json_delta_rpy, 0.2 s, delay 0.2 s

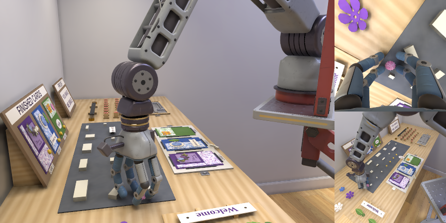R 502 555 17, 0 2 -100, 98 -20 -1, 26, tips 18 -21 147, 18 21 147, -18 21 146, -18 -21 146. Base. Camera 142 1018 351, 50 -83 -24, -86 -52 0

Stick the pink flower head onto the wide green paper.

{"arm": {"position": {"x": 0.2, "y": 0.3, "z": -0.2}, "grip": 0.17, "thumb": {"thumb_x": 0.0, "thumb_y": 4.0, "thumb_z": -0.2}, "index": {"index_x": 0.0, "index_y": -2.8, "index_z": -0.1}, "middle": {"middle_x": 0.0, "middle_y": -3.5, "middle_z": 0.1}, "ring": {"ring_x": 0.0, "ring_y": 2.8, "ring_z": -0.2}}}
